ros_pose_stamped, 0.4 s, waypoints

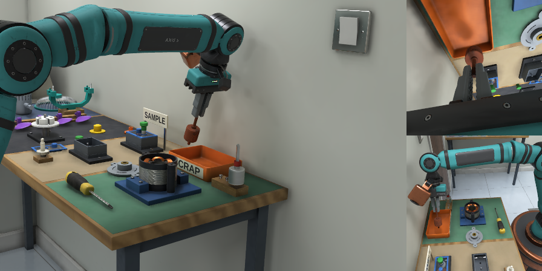R 864 -86 157, 13 35 -93, -94 34 0, 7. Camera -278 -803 442, 83 51 -25, 53 -85 4
pose: {position: {x: 0.8637, y: -0.0855, z: 0.1566}, orientation: {x: -0.563, y: 0.805, z: 0.107, w: 0.154}}
gripper: {position: 0.0074}

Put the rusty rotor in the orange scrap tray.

pose: {position: {x: 0.8629, y: -0.0890, z: 0.1039}, orientation: {x: -0.563, y: 0.805, z: 0.108, w: 0.153}}
gripper: {position: 0.0002}
